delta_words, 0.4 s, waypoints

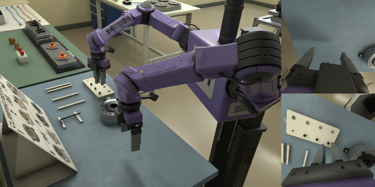R -181 596 1052, 1 100 0, 90 -1 -43, 22. L -23 562 623, 0 100 0, -38 0 93, 88. Base. Camera 680, 1 53 85, 100 -2 0

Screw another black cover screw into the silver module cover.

R left 47 down 3 away 57 ccw 52 L right 0 tipaway 0
